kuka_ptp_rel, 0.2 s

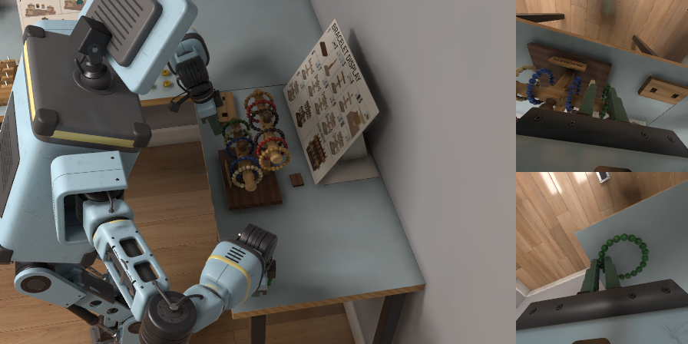R joints 106 81 -98 124 -98 73 -120, 373 -374 49, 1 8 -100, 28 96 8, 11. L joints 103 39 -81 132 -111 94 -95, 405 118 133, 25 -7 -96, 11 99 -4, 22. Torso joints 418. Base. Camera 92 -1253 1481, 21 64 -74, 96 -29 1

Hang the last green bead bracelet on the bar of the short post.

R: PTP_REL {A1 0.55, A2 0.19, A3 2.66, A4 -0.52, A5 6.84, A6 -4.00, A7 -1.15}
R: GRIP(6.4)
L: PTP_REL {A1 0.40, A2 -4.94, A3 2.56, A4 -2.09, A5 2.50, A6 -1.31, A7 1.78}
